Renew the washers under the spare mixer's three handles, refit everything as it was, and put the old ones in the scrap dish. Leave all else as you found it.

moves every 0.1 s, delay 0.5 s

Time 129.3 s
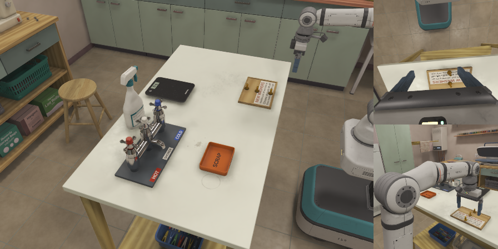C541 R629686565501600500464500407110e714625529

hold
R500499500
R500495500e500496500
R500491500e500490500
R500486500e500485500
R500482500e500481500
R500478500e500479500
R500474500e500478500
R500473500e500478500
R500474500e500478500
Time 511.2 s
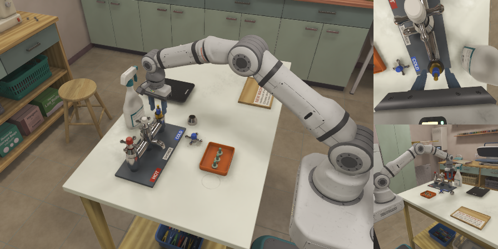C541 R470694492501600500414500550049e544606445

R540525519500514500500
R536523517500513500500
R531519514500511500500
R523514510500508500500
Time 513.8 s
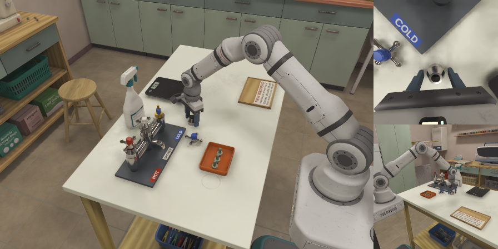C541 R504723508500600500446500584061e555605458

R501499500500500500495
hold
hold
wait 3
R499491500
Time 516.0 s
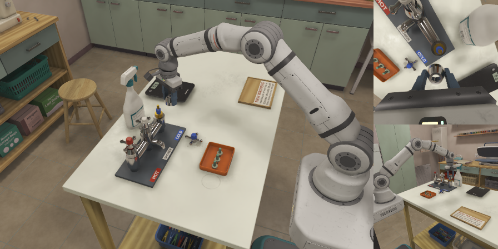C541 R479685497501600501435500576044e551597446

R500499500
hold
hold
hold
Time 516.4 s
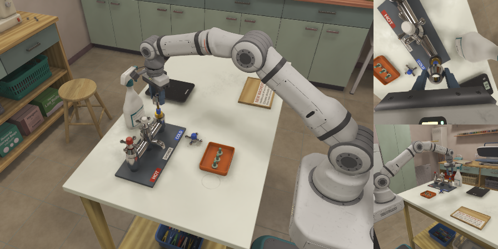C541 R469682492501600500431500572044e546603444

R501507500
R501515500
R501521500
R501521500
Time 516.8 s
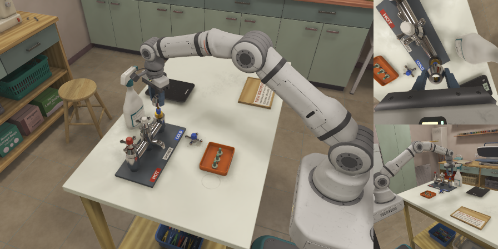C541 R469683492500600500430500572044e545603444

R501520500
R501518500
R500514500
R500510500
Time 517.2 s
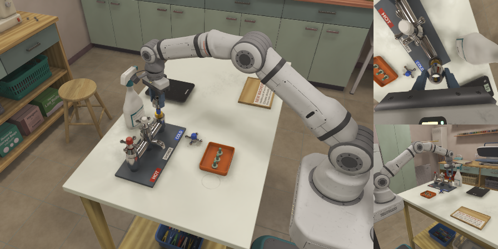C541 R469686492500600500430500572044e545604444

R500508500
R500508499
hold
R501502500
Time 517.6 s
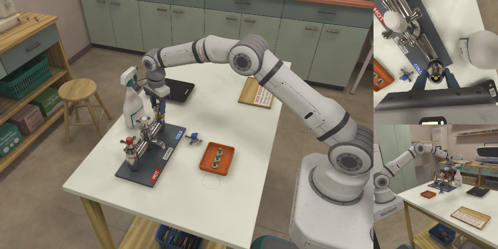C541 R469695492500600500430500572044e544606445

hold
hold
hold
R501500500500500500517
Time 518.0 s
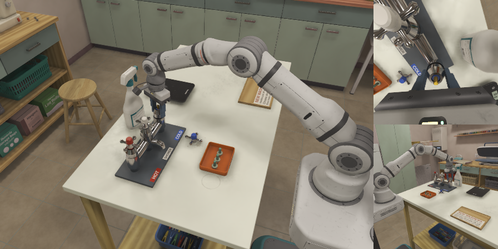C541 R469699492500600500430500572044e543608446

hold
hold
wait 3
R500495500
R500487500
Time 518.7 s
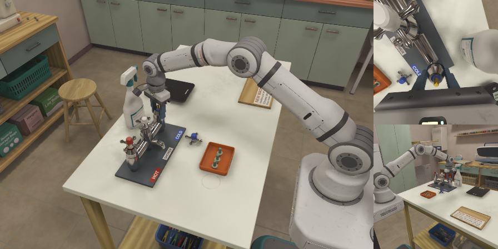C541 R469699492500600500430500572045e543608446

R502478501500503500489
R507472504500506500500
R516476508500508500500
R527488512500508500500
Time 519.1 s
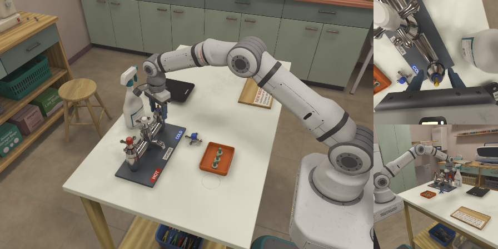C541 R469699492500600500430500572061e543608446

R536502508500508499500
R542511499500508499500
R543516486500509500500
R541517476500510500500
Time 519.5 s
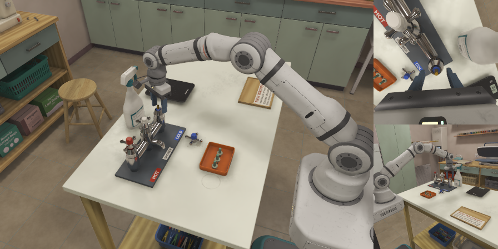C541 R471690493500600500434500575050e545604445

R538518471500510500500
R534521468500510500500
R529525472499509500500
R520529480499508500500
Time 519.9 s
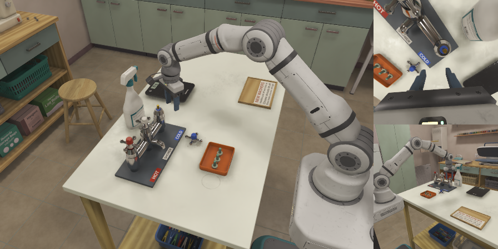C541 R486692494501600500444500583050e553595445

R512528489500507500500
R505522495500505499500
R502512498
R500505499
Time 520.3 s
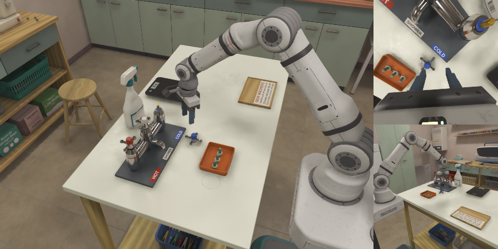C541 R501700482500600501456500590050e560585440

R500501500
hold
hold
hold
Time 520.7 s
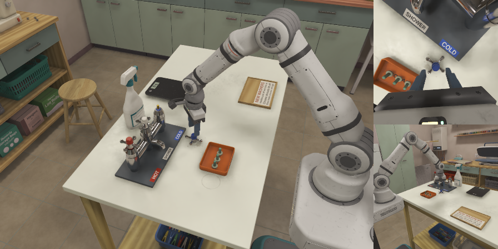C541 R506710478501600500464500593050e559586440

R500508500500500501500
R500516500
R500523500
R499524500
R500520500
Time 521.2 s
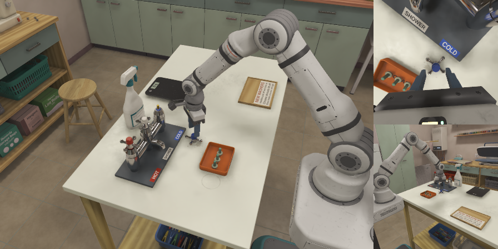C541 R506711478501600500464500593050e559586440

R500513500
R500506500
R500502500
hold
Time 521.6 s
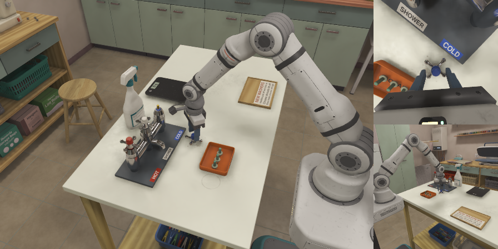C541 R505718478500600500464500593050e557589442

R501500500500500500467
hold
hold
hold
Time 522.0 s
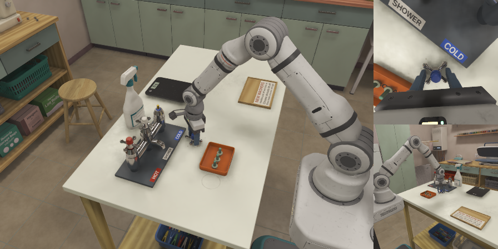C541 R505723478500600500464500593050e554593444

hold
hold
hold
hold
R500492500
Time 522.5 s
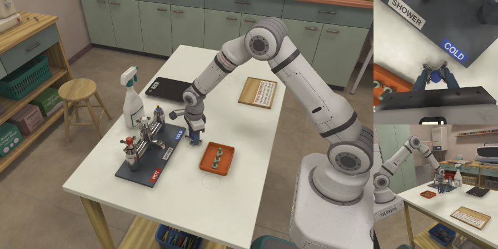C541 R505723478500600500464500593038e554593444

R499483500
R497471501
R494463502
R487457505500499500500
R480455508
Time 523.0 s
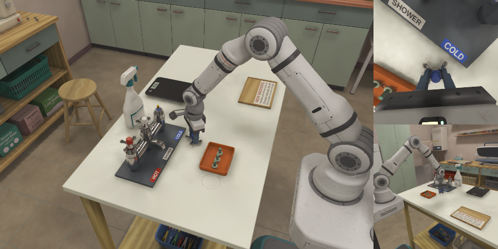C541 R506723478500600500464500593031e554593444

R473457510500499500500
R469460512500499500500
R465465513
R463467514500499500500
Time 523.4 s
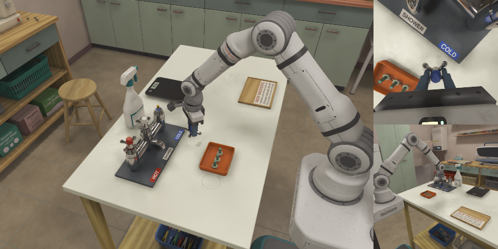C541 R504710479500600500464500593031e558588441

R461470515500498500500
R461474515
R464483514
R469493512
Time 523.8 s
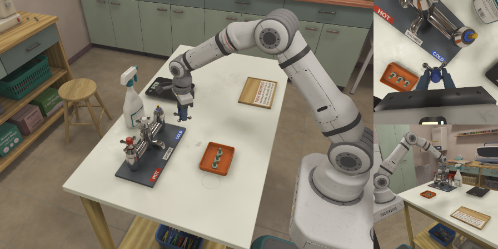C541 R492693483500600500463500593031e559586439

R480503507500499501500
R491508503
R498506501
hold
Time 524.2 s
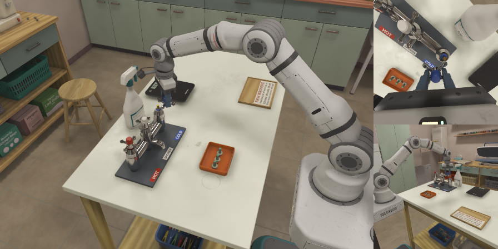C541 R476681489500600500461500592031e552593441

hold
hold
hold
hold
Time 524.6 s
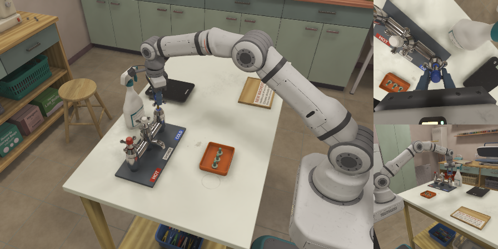C541 R469683492500600500460500592031e546602444

R500500500
R500502500
R501504499
R501505499
R500505500
R500505500
R500505500
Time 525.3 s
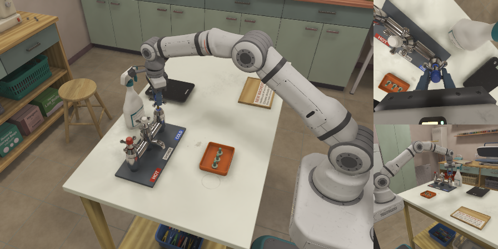C541 R469683492500600500460500592031e546603444

R500505500
R500505500
R500505500
R501505500
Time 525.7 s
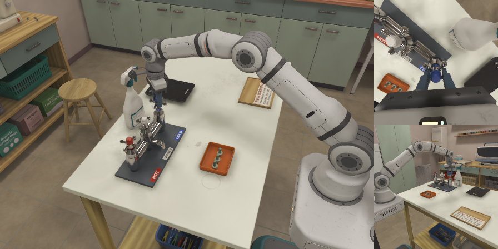C541 R469685492500600500460500592031e545603445

R501505500
R501506500
R500508500
R500510500
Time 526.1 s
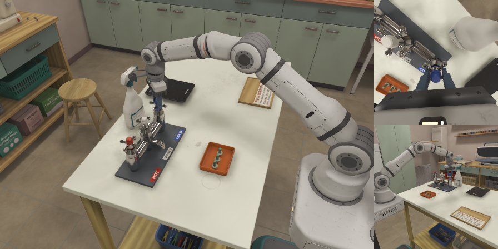C541 R469688492500600500460500592031e545604445

R500512500
R500514500
R501514500
hold
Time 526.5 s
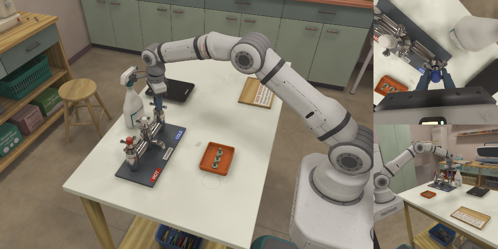C541 R469689492499600500460500592031e545604445

hold
R501509500
R501505500
R501501500
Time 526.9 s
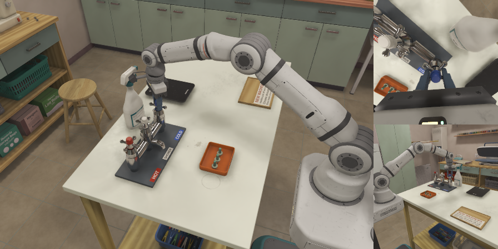C541 R469689492500600500460500592031e545605445

R501498500
hold
hold
hold
hold
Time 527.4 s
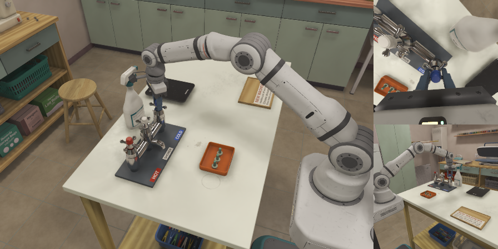C541 R469689492500600500460500592031e545605445

hold
R501498500500500500519
hold
hold
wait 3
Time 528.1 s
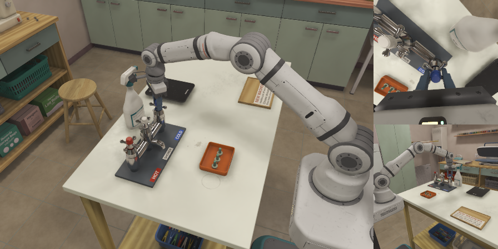C541 R469689492500600500460500592031e545604445

R500496500
R500489500
R503479498
R508470495
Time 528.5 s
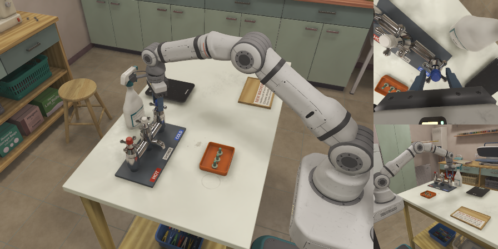C541 R469688492500600500460500592050e545604445

R515464490
R523464485
R527467483500500499500
R526471485
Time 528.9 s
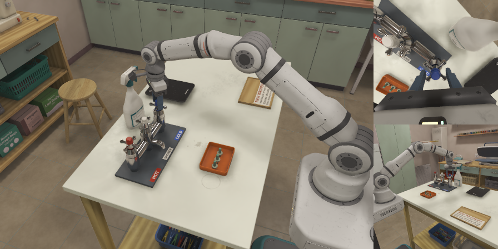C541 R469686492500600500460500592050e545604445

R520477488
R513485492
R507492496
R503497498
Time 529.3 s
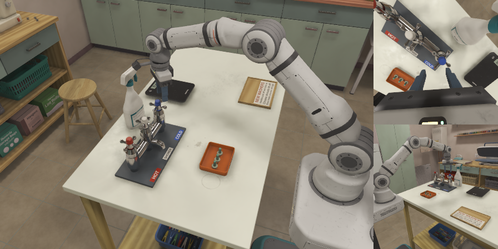C541 R476672488499600500460500592050e552593441

R501499500
hold
hold
hold
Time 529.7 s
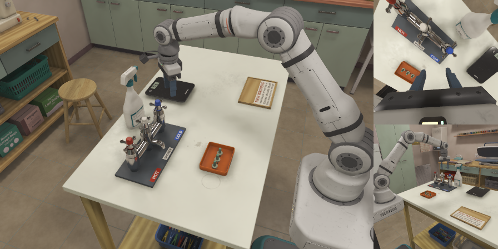C541 R484663483500600500460500592050e560583435

hold
hold
hold
hold
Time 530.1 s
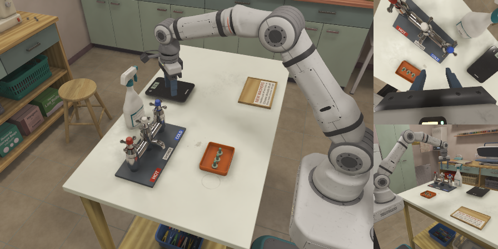C541 R484663483500600500460500592050e560582435

hold
hold
hold
hold
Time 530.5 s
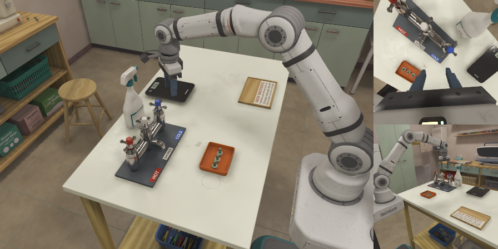C541 R484663483500600500460500592050e560582435

done
